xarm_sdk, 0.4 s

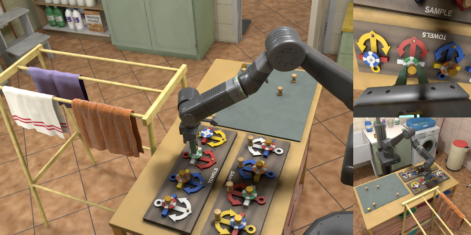R 687 190 80, 0 0 -100, -22 97 0, 24. Base. Camera 199 1127 1109, 39 -67 -64, -90 -41 -12
arm.set_servo_cartesian([687.0, 189.8, 80.1, -179.8, 0.1, -167.1])
arm.set_gripper_position(184)
base.move(0.0, 0.0, 0.0)

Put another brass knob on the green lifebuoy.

arm.set_servo_cartesian([687.4, 189.6, 78.6, -179.9, 0.2, -167.3])
arm.set_gripper_position(146)
base.move(-0.1, 0.1, 0.0)
